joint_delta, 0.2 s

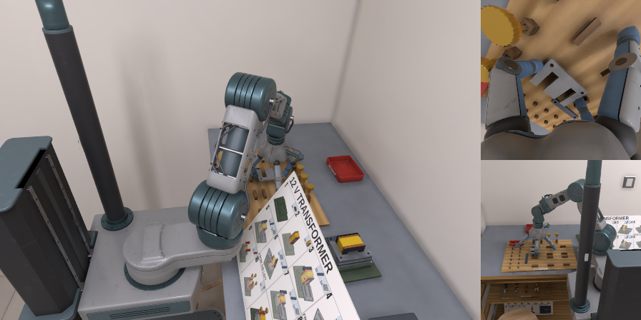R joints -2 -53 27 104 -5 43 -122, 444 358 34, 0 11 -99, -100 -2 0, 92, tips 0 -55 157, 117 0 144, 0 55 157, -117 0 144. Torso joints 577. Base. Camera 186 -508 764, 13 79 -60, 99 -15 2

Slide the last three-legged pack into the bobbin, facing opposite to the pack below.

R500500497500500502500485t500506499i493500505m500490499r507500505 B500500500
